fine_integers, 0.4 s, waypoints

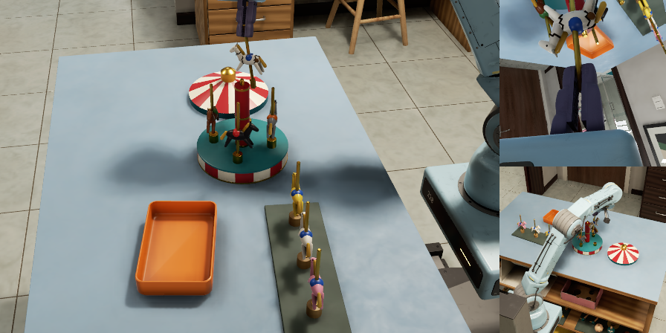R 573 -141 1071, 17 48 -86, -82 55 14, 4. Camera 749 939 1622, -13 -77 -62, -99 17 0
57328,-14067,107118,-12313,24188,5066,445

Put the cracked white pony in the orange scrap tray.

59492,-10980,110275,-2528,27996,7110,37
